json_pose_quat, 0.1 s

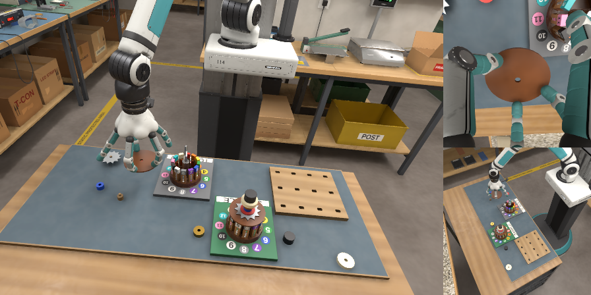R 535 -236 147, 1 0 -100, 85 52 1, 72, tips 0 -43 146, 91 -29 144, 27 35 147, -26 36 147, -98 -32 141. Base. Camera 1102 -19 639, -80 0 -60, -6 99 8
{"arm": {"position": [0.535, -0.236, 0.147], "rotation": [0.004, 0.490, 0.871, 0.001], "gripper": 0.072, "thumb": [0.000, -0.043, 0.146], "index": [0.091, -0.029, 0.144], "middle": [0.027, 0.035, 0.147], "ring": [-0.026, 0.036, 0.147], "little": [-0.098, -0.032, 0.141]}, "base": [0.000, 0.000, 0.000]}

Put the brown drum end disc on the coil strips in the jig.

{"arm": {"position": [0.506, -0.189, 0.177], "rotation": [0.001, 0.490, 0.872, 0.001], "gripper": 0.057, "thumb": [0.000, -0.021, 0.138], "index": [0.089, -0.029, 0.146], "middle": [0.014, 0.020, 0.141], "ring": [-0.014, 0.020, 0.141], "little": [-0.100, -0.032, 0.141]}}
